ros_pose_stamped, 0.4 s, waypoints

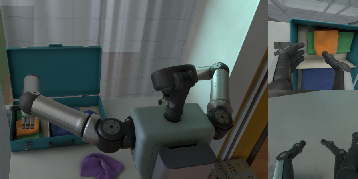R 564 -258 144, 8 -18 -98, -100 -1 -8, 43, tips 0 -31 145, 23 102 129, 0 30 147, -23 103 129. L 579 581 153, 11 15 -98, 99 0 11, 50, tips 0 35 145, 23 -33 147, 0 -33 147, -23 -33 147. Base. Camera -670 447 1320, 76 -28 -59, -26 -96 13
right_pose: {position: {x: 0.5641, y: -0.2582, z: 0.1444}, orientation: {x: 0.706, y: -0.702, z: 0.093, w: 0.035}}
right_gripper: {position: 0.0430}
right_thumb: {thumb_x: 0.0000, thumb_y: -0.0312, thumb_z: 0.1449}
right_index: {index_x: 0.0230, index_y: 0.1022, index_z: 0.1291}
right_middle: {middle_x: 0.0000, middle_y: 0.0296, middle_z: 0.1465}
right_ring: {ring_x: -0.0230, ring_y: 0.1027, ring_z: 0.1291}
left_pose: {position: {x: 0.5793, y: 0.5808, z: 0.1531}, orientation: {x: -0.700, y: -0.708, z: -0.091, w: 0.014}}
left_gripper: {position: 0.0504}
left_thumb: {thumb_x: 0.0000, thumb_y: 0.0353, thumb_z: 0.1453}
left_index: {index_x: 0.0230, index_y: -0.0330, index_z: 0.1468}
left_middle: {middle_x: 0.0000, middle_y: -0.0328, middle_z: 0.1468}
left_ring: {ring_x: -0.0230, ring_y: -0.0328, ring_z: 0.1469}
base: {forward: 0.0000, left: 0.0000, turn_left: 0.000}

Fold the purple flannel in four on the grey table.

right_pose: {position: {x: 0.5641, y: -0.2584, z: 0.1444}, orientation: {x: 0.706, y: -0.702, z: 0.092, w: 0.034}}
right_gripper: {position: 0.0433}
right_thumb: {thumb_x: 0.0000, thumb_y: -0.0313, thumb_z: 0.1449}
right_index: {index_x: 0.0230, index_y: 0.1025, index_z: 0.1292}
right_middle: {middle_x: 0.0000, middle_y: 0.0291, middle_z: 0.1464}
right_ring: {ring_x: -0.0230, ring_y: 0.1029, ring_z: 0.1292}
left_pose: {position: {x: 0.5792, y: 0.5809, z: 0.1530}, orientation: {x: -0.700, y: -0.708, z: -0.091, w: 0.014}}
left_gripper: {position: 0.1261}
left_thumb: {thumb_x: 0.0000, thumb_y: 0.0742, thumb_z: 0.1455}
left_index: {index_x: 0.0230, index_y: -0.0956, index_z: 0.1346}
left_middle: {middle_x: 0.0000, middle_y: -0.0735, middle_z: 0.1470}
left_ring: {ring_x: -0.0230, ring_y: -0.0957, ring_z: 0.1345}
base: {forward: -0.0002, left: 0.0000, turn_left: 0.000}
